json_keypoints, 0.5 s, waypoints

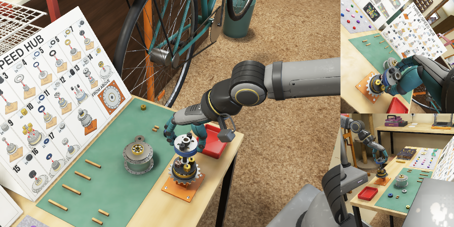R 374 138 139, 0 0 -100, 93 38 0, 47, tips 13 8 105, 20 68 105, 5 67 105. Camera 14 538 722, 53 -51 -68, -69 -72 1
{"arm": {"points": [374.2, 138.2, 259.2, 343.4, 125.8, 139.2, 405.1, 150.7, 139.3], "thumb": [13.1, 8.4, 104.6], "index": [19.7, 67.9, 105.2], "middle": [4.9, 67.3, 105.3]}}

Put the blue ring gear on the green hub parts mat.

{"arm": {"points": [374.8, 138.5, 276.1, 350.6, 128.8, 156.1, 398.8, 148.3, 156.1], "thumb": [13.9, 25.8, 102.7], "index": [19.3, 60.0, 104.4], "middle": [4.9, 59.4, 103.6]}}
